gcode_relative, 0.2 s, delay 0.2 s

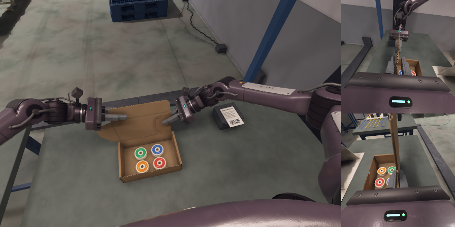R 520 -83 184, -1 87 -50, 100 1 0, 7. L 522 72 272, 0 -94 -34, -100 0 1, 16. Base. Head -13 53. Camera 129 -17 764, 58 -13 -80, -22 -97 0

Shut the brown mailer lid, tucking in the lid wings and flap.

T1 G91 G1 X0.1 Y-0.4 Z-0.1 A0.0 B0.0 C0.0 S0.3
T2 G91 G1 X0.3 Y32.8 Z11.1 A0.0 B0.0 C0.0 S70.4
